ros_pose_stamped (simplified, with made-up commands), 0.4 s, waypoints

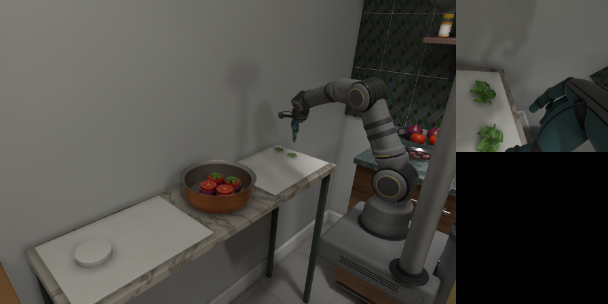R 537 -212 104, -1 -3 -100, 55 -83 2, 35, tips 13 7 105, 13 72 106, 5 37 62. Base. Camera -152 936 586, 63 -67 -40, -72 -69 2
pose: {position: {x: 0.5365, y: -0.2121, z: 0.1036}, orientation: {x: 0.957, y: 0.289, z: -0.008, w: 0.014}}
gripper: {position: 0.0350}
thumb: {thumb_x: 0.0126, thumb_y: 0.0068, thumb_z: 0.1048}
index: {index_x: 0.0128, index_y: 0.0719, index_z: 0.1055}
middle: {middle_x: 0.0053, middle_y: 0.0368, middle_z: 0.0624}
base: {forward: 0.0000, left: 0.0000, turn_left: 0.000}

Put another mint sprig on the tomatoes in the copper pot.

pose: {position: {x: 0.5377, y: -0.2129, z: 0.0799}, orientation: {x: 0.871, y: 0.484, z: -0.058, w: 0.058}}
gripper: {position: 0.0348}
thumb: {thumb_x: 0.0126, thumb_y: 0.0067, thumb_z: 0.1048}
index: {index_x: 0.0130, index_y: 0.0716, index_z: 0.1054}
base: {forward: -0.0001, left: -0.0001, turn_left: 0.000}
